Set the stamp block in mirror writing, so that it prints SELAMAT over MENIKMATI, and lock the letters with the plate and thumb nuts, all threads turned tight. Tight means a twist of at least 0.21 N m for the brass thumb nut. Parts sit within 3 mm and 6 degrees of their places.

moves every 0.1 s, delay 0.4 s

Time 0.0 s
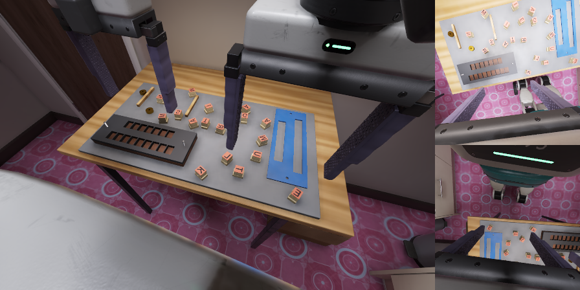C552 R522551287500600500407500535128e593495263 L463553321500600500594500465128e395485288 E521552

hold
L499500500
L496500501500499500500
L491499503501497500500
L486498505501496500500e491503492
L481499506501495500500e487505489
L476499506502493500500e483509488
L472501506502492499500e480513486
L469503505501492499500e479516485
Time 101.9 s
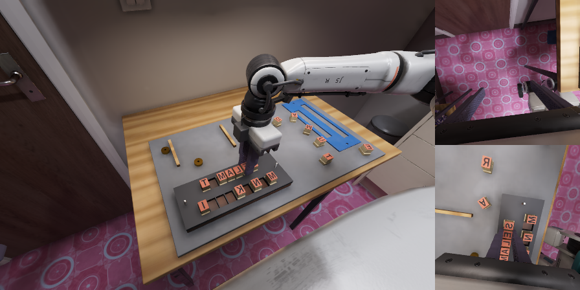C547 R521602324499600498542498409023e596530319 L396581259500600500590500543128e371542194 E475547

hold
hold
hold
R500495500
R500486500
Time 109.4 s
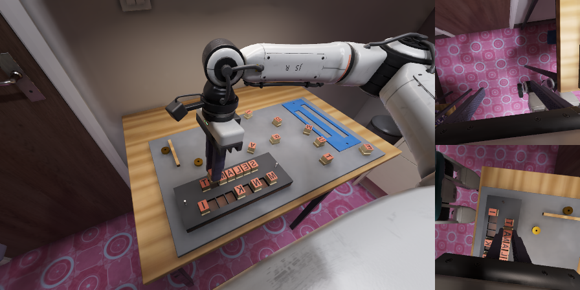C547 R498594314493599488458508591023e577531327 L396581259500600500590500543128e371542194 E475547

R500505501
R501503502
R502503504500500499500
R502505504502500498500
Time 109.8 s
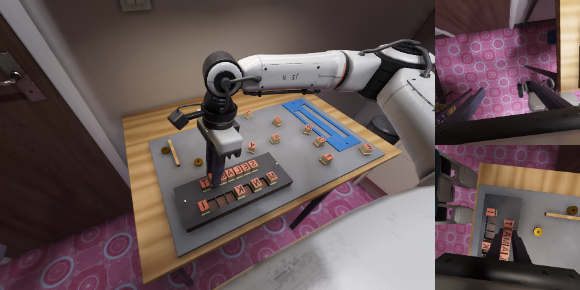C547 R498598314493599488458508591023e577533327 L396581259500600500590500543128e371542194 E475547

R501504503505500498500
R500505503507500497500e491494502
R500506502507501496500
R500506501507501496500
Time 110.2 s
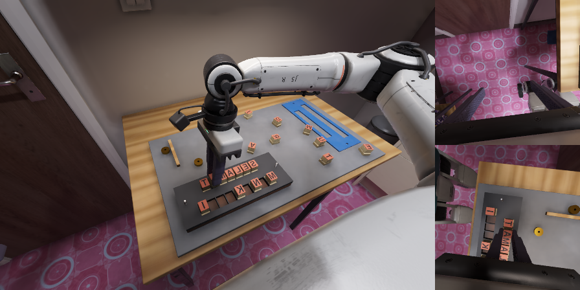C547 R498600314494599488458509590023e577534327 L396581259500600500590500543128e371542194 E475547

R500505501506500497500
hold
hold
R500500501
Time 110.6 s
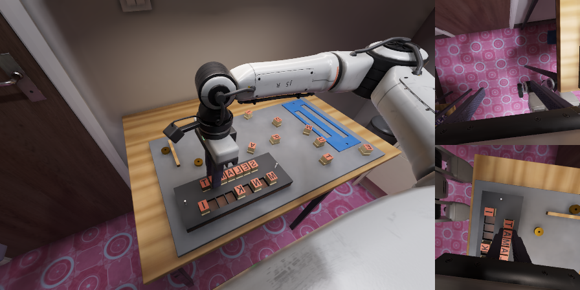C547 R498601314498600496459503591023e574532328 L396581259500600500590500543128e371542194 E475547

hold
hold
hold
R500500500
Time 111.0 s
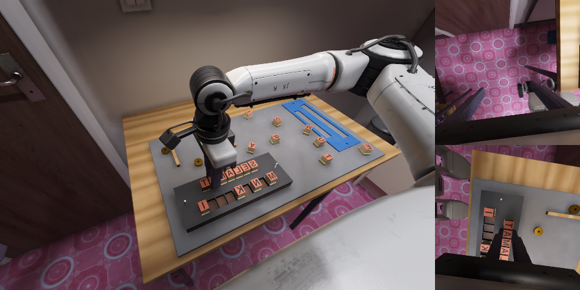C547 R498601314500600500459500591023e572532328 L396581259500600500590500543128e371542194 E475547

hold
hold
hold
R500500500500500500512
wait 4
R500495500
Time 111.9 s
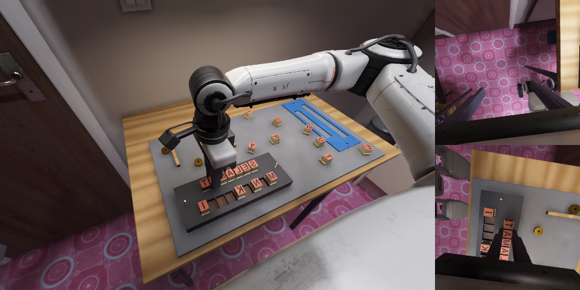C547 R498601314500600500459500591023e571531328 L396581259500600500590500543128e371542194 E475547

R500488501
R502486506500502500500
R505489513500506500500
R512494527500513500503
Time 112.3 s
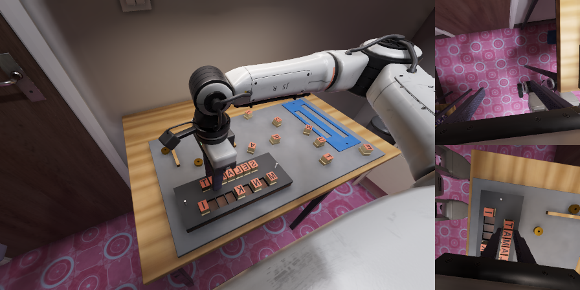C547 R498601314500600500459500591035e571531328 L396581259500600500590500543128e371542194 E475547

R519498544500520500500
R522500554500524500500
R523500556500525500500
R524500555500525500500
